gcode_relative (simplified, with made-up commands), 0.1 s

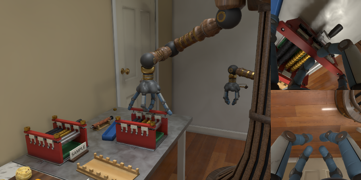R 421 -357 725, 0 -1 -100, 32 95 -1, 31, tips 0 -25 178, 26 0 179, 0 26 178, -26 0 179. L 290 625 896, -1 1 -100, 48 -88 -1, 15, tips 0 18 162, 121 0 175, 0 -17 162, -125 0 173. Base. Camera -685 1362 1309, 81 -54 -23, -56 -83 -3

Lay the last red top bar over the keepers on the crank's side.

T2 G91 G1 X-0.1 Y0.1 Z-2.3 A0.0 B0.0 C0.0 S0.9
